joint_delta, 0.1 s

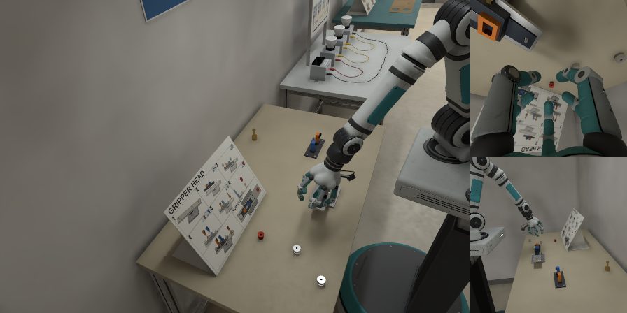R joints -45 13 134 -2 9 -32, 394 336 153, 29 28 -91, 13 94 33, 51, tips 0 -34 146, 33 -11 146, 19 27 146, -19 27 146, -34 -11 146. Torso joints 758. Base. Camera 112 1067 1004, 49 -59 -64, -82 -57 -9

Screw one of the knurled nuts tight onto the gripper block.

R465568430527526296504t500498501i502499501m502502501r498502501l499500501 B500500500
